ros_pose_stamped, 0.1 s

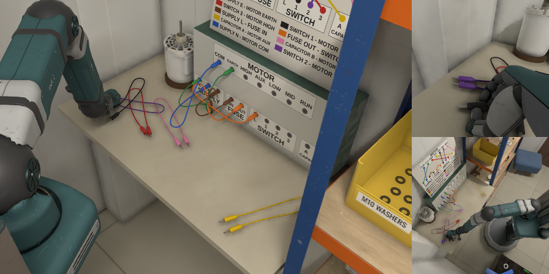R 688 212 797, 21 53 -82, 93 -37 0, 9, tips 18 30 106, 18 64 107, 6 44 72. Base. Camera -258 -393 1717, 69 19 -70, 27 -96 1
pose: {position: {x: 0.6882, y: 0.2116, z: 0.7969}, orientation: {x: -0.790, y: -0.535, z: -0.247, w: 0.169}}
gripper: {position: 0.0090}
thumb: {thumb_x: 0.0181, thumb_y: 0.0297, thumb_z: 0.1064}
index: {index_x: 0.0177, index_y: 0.0636, index_z: 0.1074}
middle: {middle_x: 0.0062, middle_y: 0.0439, middle_z: 0.0725}
base: {forward: 0.0000, left: 0.0000, turn_left: 0.000}

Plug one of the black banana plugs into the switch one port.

pose: {position: {x: 0.6856, y: 0.2067, z: 0.7968}, orientation: {x: -0.792, y: -0.532, z: -0.248, w: 0.168}}
gripper: {position: 0.0112}
thumb: {thumb_x: 0.0178, thumb_y: 0.0286, thumb_z: 0.1068}
index: {index_x: 0.0169, index_y: 0.0657, index_z: 0.1080}
middle: {middle_x: 0.0061, middle_y: 0.0439, middle_z: 0.0728}
